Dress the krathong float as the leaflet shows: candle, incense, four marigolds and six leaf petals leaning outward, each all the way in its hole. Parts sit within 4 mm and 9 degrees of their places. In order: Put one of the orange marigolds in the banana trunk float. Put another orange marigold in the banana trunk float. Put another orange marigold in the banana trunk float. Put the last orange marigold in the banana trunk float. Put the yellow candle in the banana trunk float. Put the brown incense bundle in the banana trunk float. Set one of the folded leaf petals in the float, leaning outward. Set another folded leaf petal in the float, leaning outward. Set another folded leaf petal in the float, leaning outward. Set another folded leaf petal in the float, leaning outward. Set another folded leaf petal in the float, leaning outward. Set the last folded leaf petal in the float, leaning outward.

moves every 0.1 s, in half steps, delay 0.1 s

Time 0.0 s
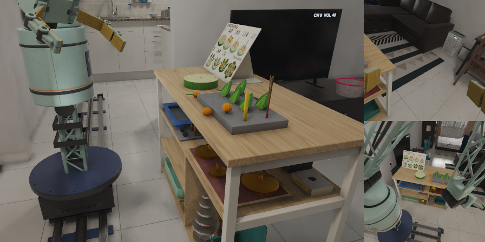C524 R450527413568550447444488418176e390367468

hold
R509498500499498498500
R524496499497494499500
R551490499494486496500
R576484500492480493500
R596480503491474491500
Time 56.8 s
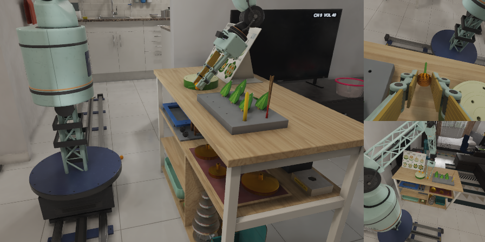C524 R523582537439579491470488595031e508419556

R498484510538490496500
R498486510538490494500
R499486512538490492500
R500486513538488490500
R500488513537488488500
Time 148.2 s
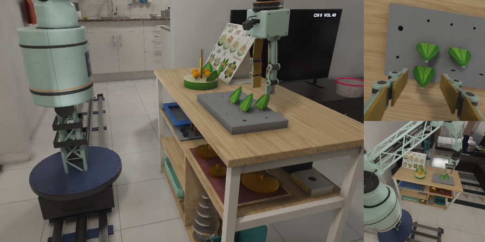C524 R572567472507600503472499596073e487406512

R500508500
R502524499
R503542501497502499500
R504552500
R504550503
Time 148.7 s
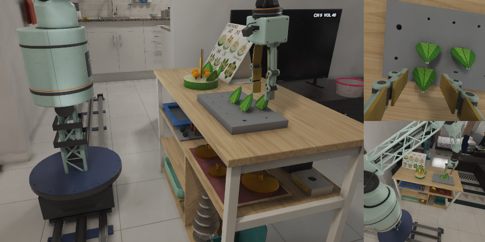C524 R572573472507600502473500596073e489409511

R503544501
R502526499
hold
hold
hold
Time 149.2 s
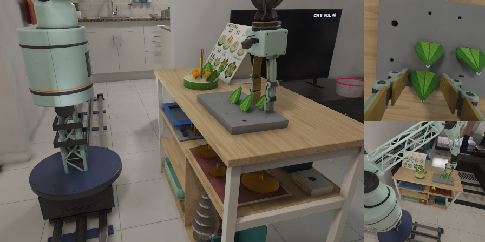C524 R573581472507600501473501596073e492415510

R500500500500500500477
hold
hold
hold
hold
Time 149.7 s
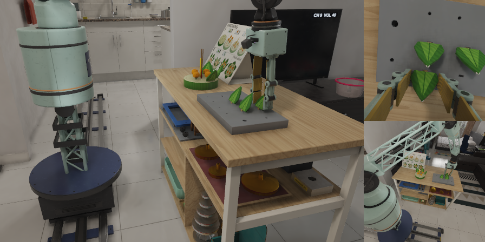C524 R573581472507600501473501596060e491415510

hold
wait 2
R501486502
R501470502
R503446501
R501432506
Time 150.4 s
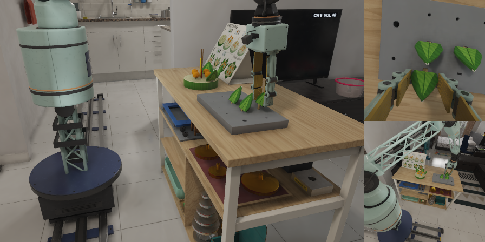C524 R573576473507600501473501596060e491412511

R495414521499492498500
R486410539498484496500
R474418560498476496500
R465434576500468500500
R459452588501464502500
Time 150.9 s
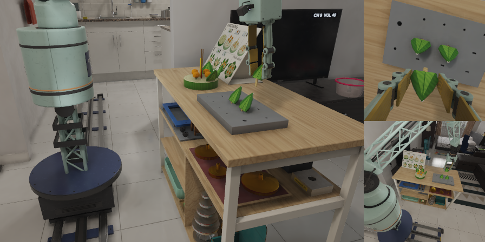C524 R569555483512599500460505592060e482393519

R457464591504462503500
R454474595504462504500
R453478593503462505500
R455478592503462505500
R456480594504462504500
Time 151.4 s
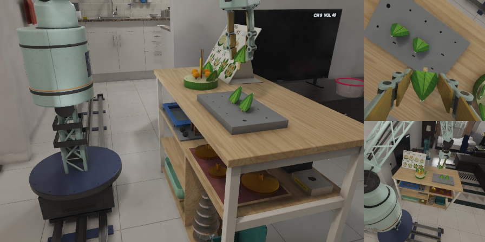C524 R557546507511599503431506572060e474376533

R456480594504462503500
R457482591503462501500
R456480590503462501500
R456482590503462501500
R456480590501462502500
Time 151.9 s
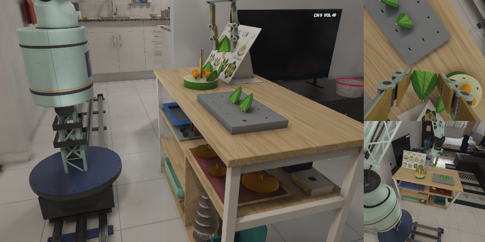C524 R543539534511599506409507540060e465362549

R459482588501462502500
R458482586501462502500
R458482586503462501500
R458482586502462499500
R461482582502462499500
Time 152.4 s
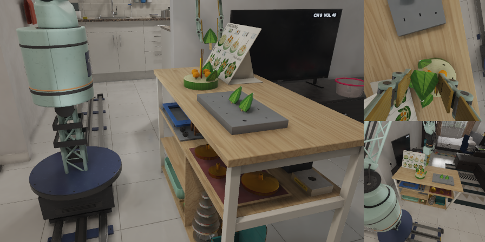C524 R532535555510599507401509509060e458355560

R461488582502462499500
R461498582502462499500
R462516580501462502500
R464534574502462504500
R470558565502462508500
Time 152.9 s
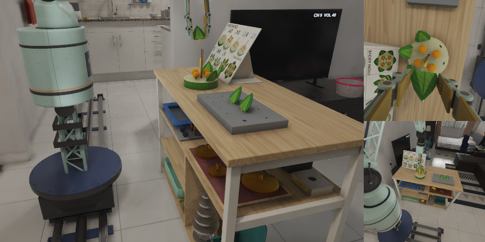C524 R520536579508599509405510470060e454350574

R475580553503464510500
R481598539504468512500
R486602525504474512500
R494592514502482508500
R497578508501490506500
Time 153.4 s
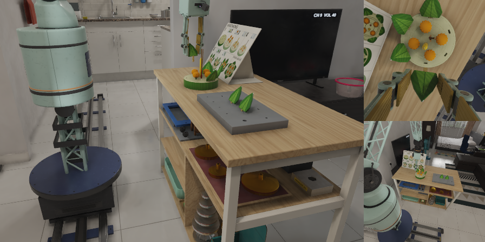C524 R515558588496599510416502446060e470364579

R497552504
R500532500
R500512500
R502504499
R500500500
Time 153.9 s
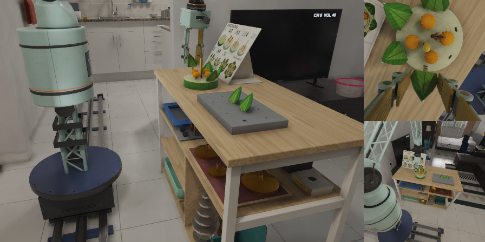C524 R515569589494599510417500444060e480374579

hold
R500502500
R500510500502500499500
R502518499
R502522499
R500522500
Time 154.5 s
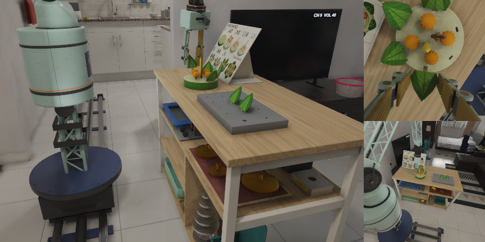C524 R515571589494599511417501444060e483376579

R500524500
R500526500
R500524500
R500518500
R500508500
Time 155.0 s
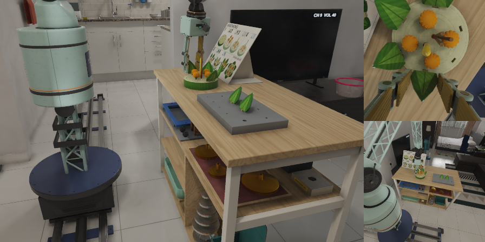C524 R515577589494599511417501444060e486381579

hold
hold
R500502500500500500510
hold
hold
